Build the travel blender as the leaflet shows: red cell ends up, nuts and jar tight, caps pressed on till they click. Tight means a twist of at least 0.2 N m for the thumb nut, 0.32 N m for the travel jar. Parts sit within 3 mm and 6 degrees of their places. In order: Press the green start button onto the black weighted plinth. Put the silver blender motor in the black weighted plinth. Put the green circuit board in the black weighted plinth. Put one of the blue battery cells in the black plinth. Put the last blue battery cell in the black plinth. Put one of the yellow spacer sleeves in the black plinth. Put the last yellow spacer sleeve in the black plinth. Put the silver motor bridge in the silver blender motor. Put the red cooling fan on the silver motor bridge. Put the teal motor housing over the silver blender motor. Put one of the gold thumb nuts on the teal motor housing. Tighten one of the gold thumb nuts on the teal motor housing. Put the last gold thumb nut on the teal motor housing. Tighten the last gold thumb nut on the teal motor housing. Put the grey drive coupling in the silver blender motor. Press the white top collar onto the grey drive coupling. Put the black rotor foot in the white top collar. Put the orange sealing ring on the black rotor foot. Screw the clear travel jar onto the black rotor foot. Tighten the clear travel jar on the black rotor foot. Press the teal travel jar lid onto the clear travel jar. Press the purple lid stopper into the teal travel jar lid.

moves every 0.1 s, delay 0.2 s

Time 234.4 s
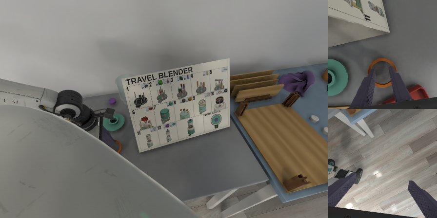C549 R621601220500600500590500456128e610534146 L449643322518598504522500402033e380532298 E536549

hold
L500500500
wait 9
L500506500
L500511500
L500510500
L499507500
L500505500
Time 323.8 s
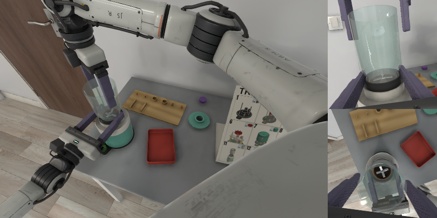C549 R451589339500600500575500434109e524535325 L452610343544500590590500456080e397588216 E470549

R500500499500444500500
R500500500500444500500
R500500500500444500500
R500500500500445500500
R500500500500445501500
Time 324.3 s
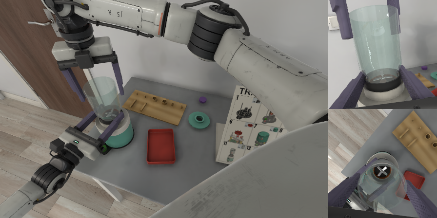C549 R451589339500600500594500535109e524534325 L452610343544500590590500456080e397588216 E470549

R500500500500444501500
R500500500500444500500
R500499500500458500460
R500499500500481500460
R500500500500495500460
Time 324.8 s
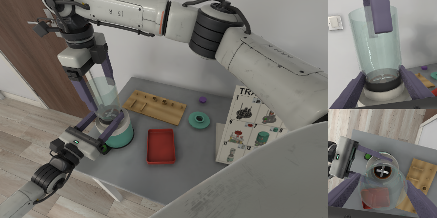C549 R451589339500600500513500599109e524533326 L452610343544500590590500456080e397588216 E470549

hold
hold
R500500500500501500460
R500500500500500500490
R500500500500500500490
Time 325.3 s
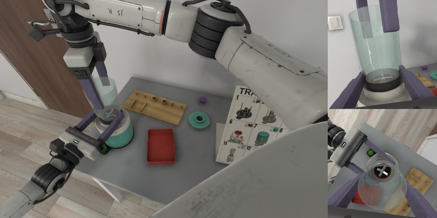C549 R451589339500600500496500600097e524533326 L452610343545500589589500455080e397588216 E470549

R500500500500513500490
R500500500500535500500
R500501500500549500500
R500501500500553500500
R500501500500553500500
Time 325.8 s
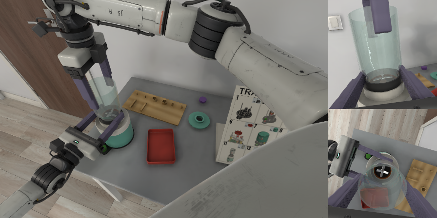C549 R451589339500600500531500595097e524533326 L452610343545500589589500455080e397588216 E470549

R500501500500553500500
R500501500500554500500
R500501500500554500500
R500501500500554500500
R500501500500554500500
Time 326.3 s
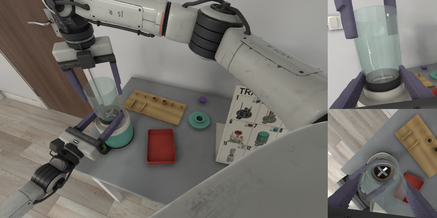C549 R451589339499600500598501522097e524533326 L452610343545500589589500455080e397588216 E470549

R500500500500548500500
R500500500500538500500
R500500500500532500500
R501500500500530500500
R501500500500530500500
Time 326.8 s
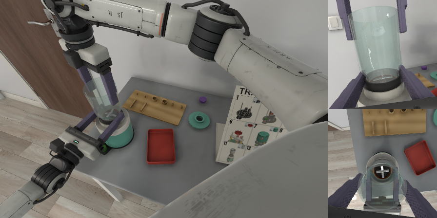C549 R451589339500600501579501438097e524534326 L452610343545500589589500455080e397588216 E470549

R500500500500531500500
R500500500500524500500
R500500500500512500500 L499500501500498500500
hold
hold
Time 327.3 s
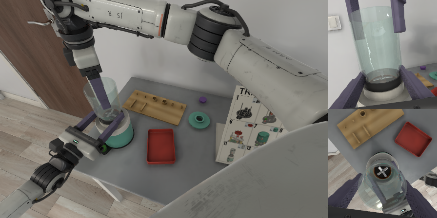C549 R451589339500600501541501409097e524534325 L453610343546500589589500454080e396587216 E470549

R500500500500510500500
R500500500500516500500
R501500501500514500500
hold
hold
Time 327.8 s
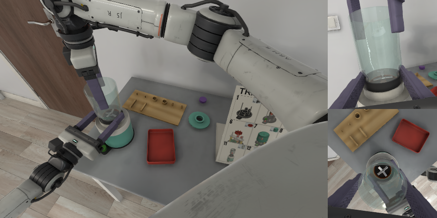C549 R451589339500600501531501405097e524534325 L453610343547500588588500453081e395586217 E470549

hold
R501500500500505500514 L499501501500496499520
R501500500500505500508
hold
R500501500
hold
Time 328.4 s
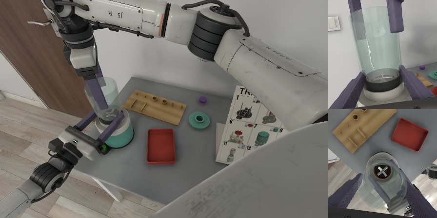C549 R451589339500600501528501404103e524534326 L453610343547500588588500453084e396586217 E470549

hold
hold
hold
hold
Re501491500
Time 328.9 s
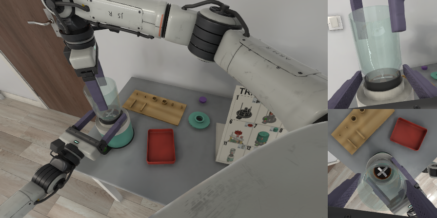C549 R451589339500600501526501403105e524534326 L452611343544500590590500456100e397588216 E470549

Re502480500
Re502477499 L499499500
R500499500e501478498
Re500481498
Re500481497
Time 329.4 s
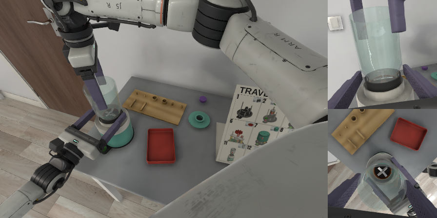C549 R451588339500600501526501403105e525527325 L452609343544500590590500456100e397588215 E470549

R500500500
hold
hold
hold
R500491500 L496499492
R500481500499500500500 L492497484
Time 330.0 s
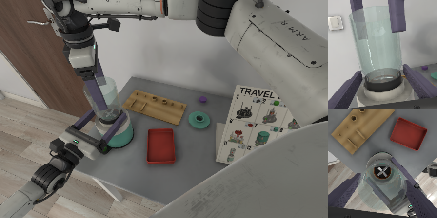C549 R451589339500600501526501403105e525520324 L452610343544500590590500456100e397588215 E470549

R500469499 L488496474
R502463500500499500503 L484496467499500501500
R510470502500495500500 L480495464495499503500
R522485504499489501491 L478496465491497504500
R538499509499481502500 L478498468486496506500
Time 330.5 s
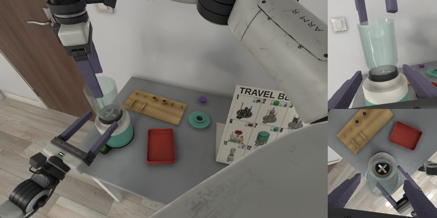C549 R452574340499600500527500404105e525515323 L446608330544502590590500456100e392586205 E470549

R550508512499476502483 L478499470483495507500
R553518512498475502500 L478499470482495508500
R551528511498475502481e553515508 L477499470481494507500
R548536510498476501500 L476499471481494507500e487474484
R546540509497478501495 L476499470481495506500
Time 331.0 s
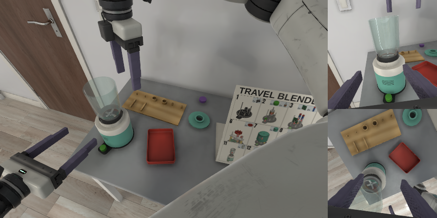C549 R475578345496600497563500422085e548516329 L433607312533534588594500465100e385578184 E470549

R545542509497479501500 L476499470481494505500
R544543510498479501495 L477499470481494506500
R544542509498478501500 L476498469480494505500
R545542509498478501495 L476498468480494504500
R545542510498479500500 L476498468480494504500
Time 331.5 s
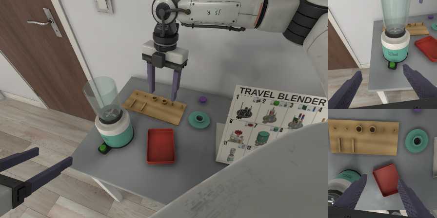C549 R501601350496599491590500456075e572528329 L420606295518567572597501476100e379563177 E470549

R545541509498479500495 L476497468480494504500
R545541510498478500500 L477496467479494503500
R545541510498479500496 L477496467479494503500
R541538509498481500500 L476496467479494502500
R535532507498483500500 L477496467479494502500
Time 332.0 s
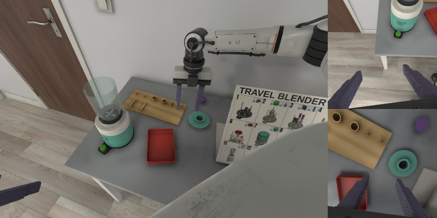C549 R526624355500599485600500496061e586538325 L407604276505590543599500487100e376554177 E470549

R524522505499488500500 L477495467480494502500
R515513503500493500500 L479494468481494501500
R507506502 L484495475484496500500
R502502501500499499500 L489497484489497500500
L494499493494498500500
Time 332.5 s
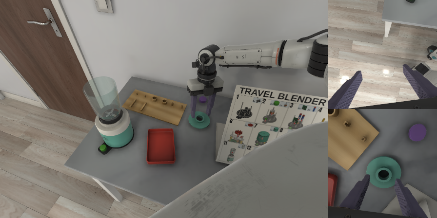C549 R541638358503598483598500520061e590543323 L395601257500600508600500497100e375551181 E470549

hold
L500500500
hold
R500501500
R499507500500500501500e498500501
R499513501500501501500e497502501
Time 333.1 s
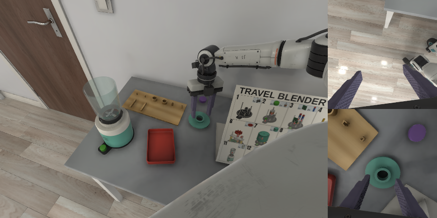C549 R541638358504598483598500520061e590543323 L393601254500600500600500499100e374551184 E470549

R500514501e497504501
R500513500 Le500498501
R500509500
R500505500
hold
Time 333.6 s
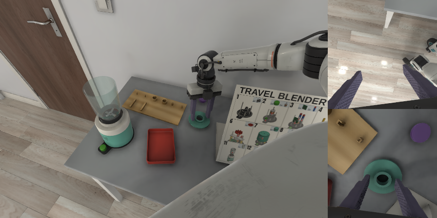C549 R541644359503598483598500519061e588545323 L393601254500600500600500499100e374551184 E470549

hold
R500500500501500500460
R500500500501500500460
R500500500500500500460
hold
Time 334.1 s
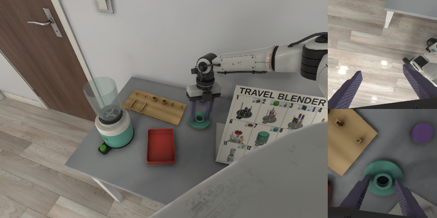C549 R541645359503599483598500519061e588545324 L393601254500600500600500499100e374551183 E470549

hold
R501500500500500500460
R501500500500500500490
R500500500500500500490
R500500500500500500490
